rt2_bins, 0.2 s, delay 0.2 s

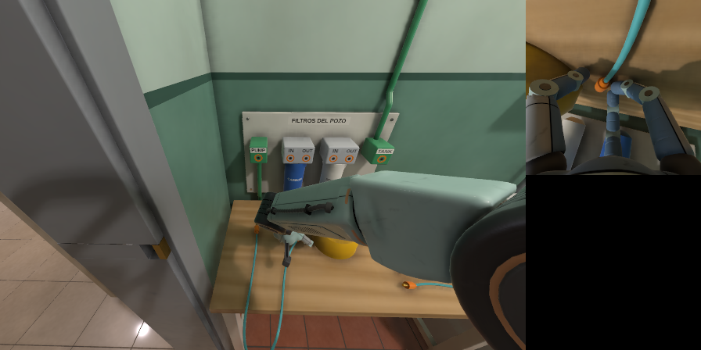R 490 120 16, 42 -31 -86, 60 80 1, 24, tips 0 -44 148, 5 2 144, -9 5 147. Base. Camera 111 213 523, 82 3 -57, 4 -100 0

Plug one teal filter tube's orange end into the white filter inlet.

0 128 128 128 128 128 128 226 128 137 127 128 128 128 128 128 128 128 128 128
